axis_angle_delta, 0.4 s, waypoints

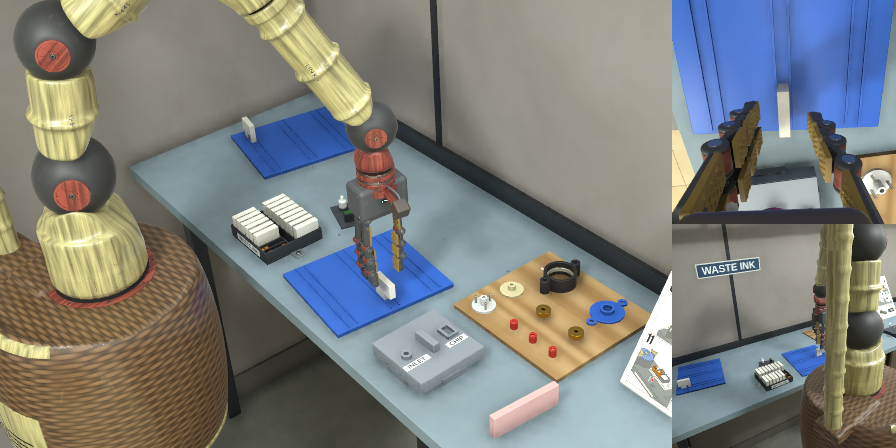R 407 -285 83, 1 0 -100, 95 -30 0, 44. Base. Camera -620 -1279 1171, 56 60 -57, 68 -72 -9

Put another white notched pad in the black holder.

position: 0.1 0.2 -0.1
base: 0.0 0.0 0.0
